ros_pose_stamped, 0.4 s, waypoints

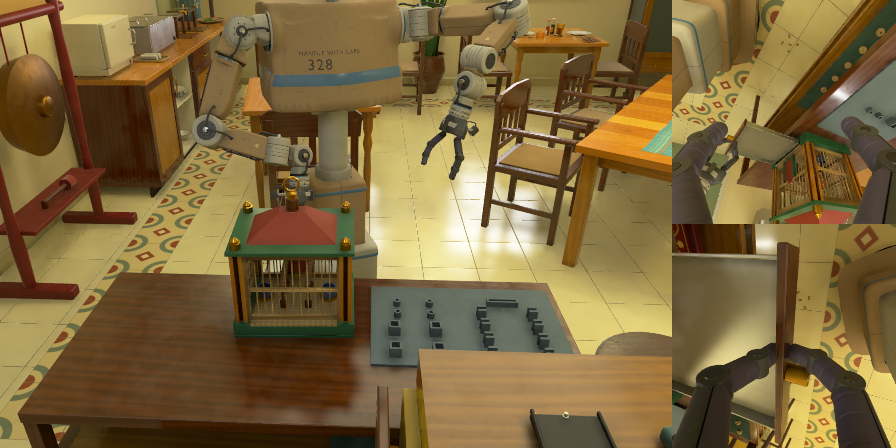R 273 -179 33, 34 -7 -94, -88 33 -34, 2, tips 0 -9 145, 0 10 146. L 385 197 247, 9 -37 -93, 97 24 0, 104, tips 0 61 146, 0 -60 147. Base. Camera 1728 -498 854, -85 25 -47, 29 96 -1
right_pose: {position: {x: 0.2727, y: -0.1786, z: 0.0327}, orientation: {x: -0.564, y: 0.807, z: -0.128, w: 0.119}}
right_gripper: {position: 0.0023}
right_thumb: {thumb_x: 0.0000, thumb_y: -0.0093, thumb_z: 0.1450}
right_index: {index_x: 0.0000, index_y: 0.0096, index_z: 0.1459}
left_pose: {position: {x: 0.3846, y: 0.1970, z: 0.2467}, orientation: {x: 0.606, y: 0.772, z: -0.119, w: 0.149}}
left_gripper: {position: 0.1044}
left_thumb: {thumb_x: 0.0000, thumb_y: 0.0607, thumb_z: 0.1464}
left_index: {index_x: 0.0000, index_y: -0.0602, index_z: 0.1467}
base: {forward: 0.0000, left: 0.0000, turn_left: 0.000}

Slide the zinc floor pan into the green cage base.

right_pose: {position: {x: 0.2829, y: -0.1791, z: 0.0336}, orientation: {x: -0.562, y: 0.807, z: -0.131, w: 0.123}}
right_gripper: {position: 0.0000}
right_thumb: {thumb_x: 0.0000, thumb_y: 0.0184, thumb_z: 0.1269}
right_index: {index_x: 0.0000, index_y: -0.0307, index_z: 0.1157}
left_pose: {position: {x: 0.3846, y: 0.1969, z: 0.2468}, orientation: {x: 0.607, y: 0.772, z: -0.119, w: 0.149}}
left_gripper: {position: 0.1045}
left_thumb: {thumb_x: 0.0000, thumb_y: 0.0612, thumb_z: 0.1462}
left_index: {index_x: 0.0000, index_y: -0.0606, index_z: 0.1466}
